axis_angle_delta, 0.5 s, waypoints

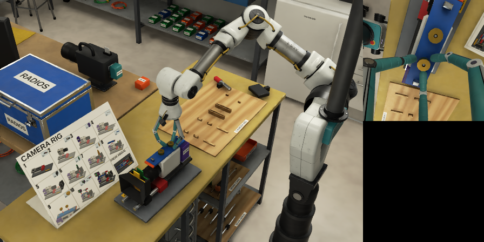R 490 171 181, 0 0 -100, 98 -22 1, 29, tips 0 -21 199, 19 10 200, -18 10 200. Base. Camera -245 1138 1300, 45 -63 -64, -81 -58 1

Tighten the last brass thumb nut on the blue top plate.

position: 0.0 0.0 -0.1; rotation: 0.00 0.00 1.00 74.3; gripper: 3.0; thumb: 0.0 0.0 0.0; index: 0.0 0.0 0.0; middle: 0.0 0.0 0.0
base: 0.0 0.0 0.0
